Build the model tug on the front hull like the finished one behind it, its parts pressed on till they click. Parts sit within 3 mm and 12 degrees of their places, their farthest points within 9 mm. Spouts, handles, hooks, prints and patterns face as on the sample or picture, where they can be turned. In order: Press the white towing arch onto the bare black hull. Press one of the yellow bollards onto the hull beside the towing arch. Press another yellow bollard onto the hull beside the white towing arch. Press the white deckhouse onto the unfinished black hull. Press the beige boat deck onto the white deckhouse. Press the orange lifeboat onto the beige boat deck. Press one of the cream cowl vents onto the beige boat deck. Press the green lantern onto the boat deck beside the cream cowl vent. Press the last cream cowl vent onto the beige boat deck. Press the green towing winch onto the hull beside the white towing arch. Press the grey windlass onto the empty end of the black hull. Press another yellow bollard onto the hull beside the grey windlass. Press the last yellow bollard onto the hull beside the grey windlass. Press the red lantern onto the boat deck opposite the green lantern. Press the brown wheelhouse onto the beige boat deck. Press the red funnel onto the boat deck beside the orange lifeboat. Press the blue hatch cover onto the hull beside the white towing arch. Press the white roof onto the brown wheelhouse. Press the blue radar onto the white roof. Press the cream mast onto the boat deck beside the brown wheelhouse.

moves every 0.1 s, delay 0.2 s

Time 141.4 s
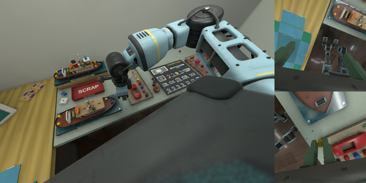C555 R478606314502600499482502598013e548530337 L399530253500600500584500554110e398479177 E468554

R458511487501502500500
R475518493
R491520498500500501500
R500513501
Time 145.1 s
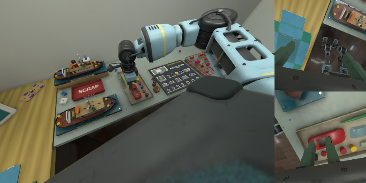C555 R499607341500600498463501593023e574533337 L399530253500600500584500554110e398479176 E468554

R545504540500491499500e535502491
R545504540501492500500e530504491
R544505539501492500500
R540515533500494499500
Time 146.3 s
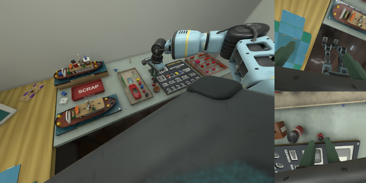C555 R532620369501600499446502584023e594539332 L399530253500600500584500554110e398479177 E468554

R499507500
R499513500
R499514500
R499511500
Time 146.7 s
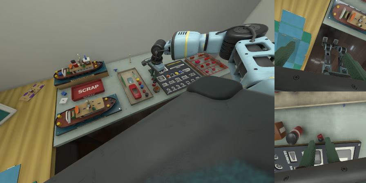C555 R532623369501600499446502584023e593540332 L399530253500600500584500554110e398479177 E468554

R500506500
hold
R500500500
R500500500500500500495
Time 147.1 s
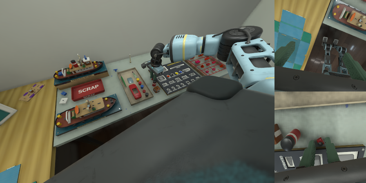C555 R532626369501600499446502584023e592542333 L399530253500600500584500554110e398479177 E468554

hold
R500500500500500500495
hold
R500500500500500500496
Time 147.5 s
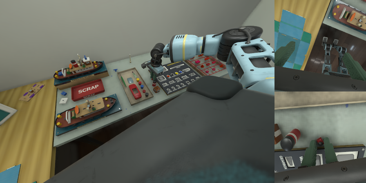C555 R532626369501600499446502584013e592542333 L399530253500600500584500554110e398479177 E468554

hold
R500500500500500500497
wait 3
R500490500
R498478499
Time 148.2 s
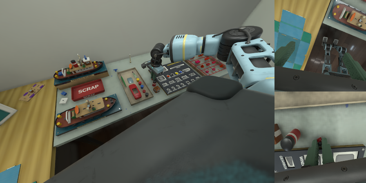C555 R532626369501600499446502584010e592542333 L399530253500600500584500554110e398479177 E468554

R491465495500501501500e502483499
R481460488500502500500
R466468479500504500500
R453482471500506500500
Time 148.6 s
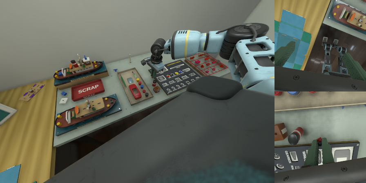C555 R528613367500600499447501585010e592536332 L399530253500600500584500554110e398479177 E468554

R448488468500507499500
R447489468500507500500e460492510
R448490468500507500500e457491508
R448490467500507500500e454493506
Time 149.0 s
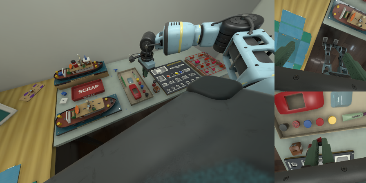C555 R509607356501600499454501589010e579533337 L399530253500600500584500554110e398479177 E468554

R448490467500507500500e454493503
R447490468499508501500e451493500
R447489468499508501500
R447490467500507500500
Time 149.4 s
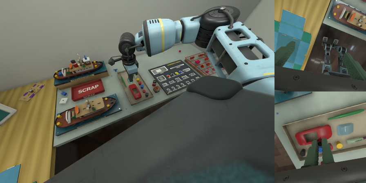C555 R484602340501600499466501594010e558529338 L399530253500600500584500554110e398479177 E468554

R448490467500507500500
R448490468500508500500
R448490468500507500500
R448492468500506501500
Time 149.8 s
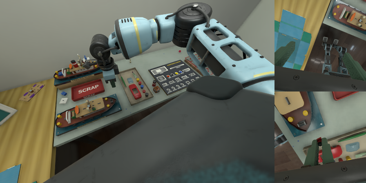C555 R464598328501600499475501597010e536528334 L399530253500600500584500554110e398479177 E468554

R455503472500505501500e455502478
R464516477500503500500
R480523488
R493523497
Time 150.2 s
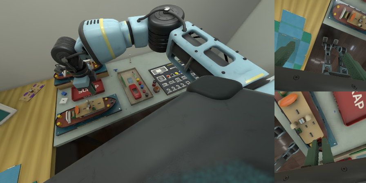C555 R441598314502600499484501599010e516529325 L399530253500600500584500554110e398479177 E468554

R500515501
hold
hold
hold
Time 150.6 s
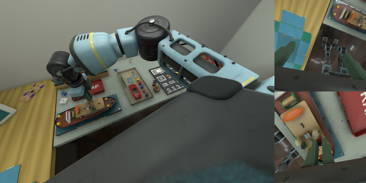C555 R439605313501600499484501599010e513533323 L399530253500600500584500554110e398479176 E468554

R501506500
R501513500500499501500
R501513500
R500509500500499500500
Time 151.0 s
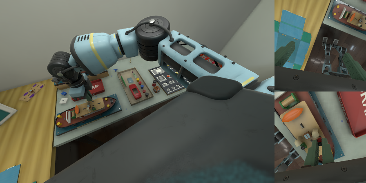C555 R440607313501600499484501599010e514534324 L399530253500600500584500554110e398479177 E468554

R500507500
R500507500
R500507500
R500509500
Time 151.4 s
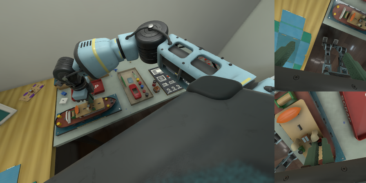C555 R440610313501600499483501598010e513536324 L399530253500600500584500554110e398479177 E468554

R500510500
hold
hold
R500505500
R500500500
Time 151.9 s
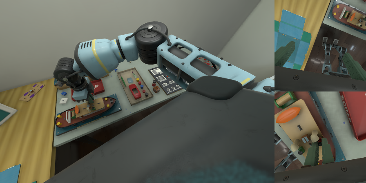C555 R439611313501600499483501598010e513536324 L399530253500600500584500554110e398479177 E468554

R500499500
R500499500500500500507
hold
hold
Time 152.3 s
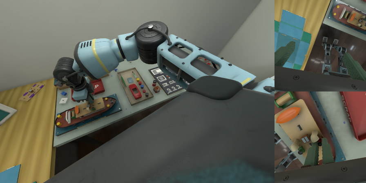C555 R440610313501600499483501598017e513536324 L399530253500600500584500554110e398479176 E468554

hold
R500498500
R500489500
R502478501
R513469505500503500500
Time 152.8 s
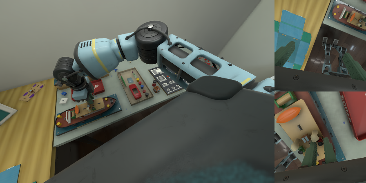C555 R440608313501600499483501598017e514535324 L399530253500600500584500554110e398479176 E468554

R528467509500507500530
R544481514500514500500
R556497518500520500500e552487522
R561506520499523500500
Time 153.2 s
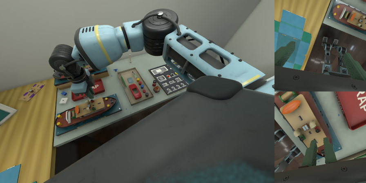C555 R448597316500600500490500600028e526527330 L399530253500600500584500554110e398479177 E468554

R562507520499525500500
R562507519500525499500
R560506518500524499500
R561507520500525499500e562501502
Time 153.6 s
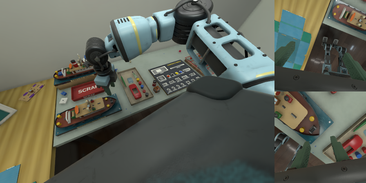C555 R478599325500600499530501596047e551525337 L399530253500600500584500554110e398479176 E468554

R561507520500525499500e561502497
R561507519500524499500e562502492
R560507519500524499500
R561507519500524500500
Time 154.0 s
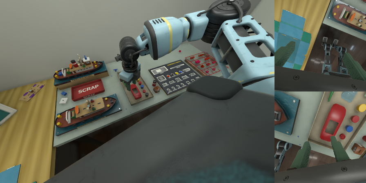C555 R501602332501600499559500581047e578526336 L399530253500600500584500554110e398479176 E468554

R560509518499523500500
R552516517500518499500
R543525514500512499500
R524528508500505499500
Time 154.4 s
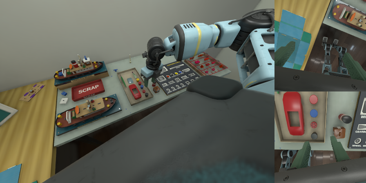C555 R527606341500600499583501555047e602533328 L399531254500600500584500554110e397479177 E468554

R508524503
R500515501500500500500
Re497498502
R500500500
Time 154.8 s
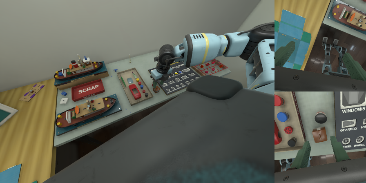C555 R536617343501600498587500549047e606537326 L399531254500600500584500554110e398479177 E468554

hold
hold
R500508500
R499515500500501500500
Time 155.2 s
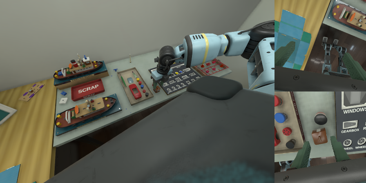C555 R536616343501600499587500549047e606535325 L399530253500600500584500554110e398479176 E468554

R500518500
R500518500
R500515499
R500510499
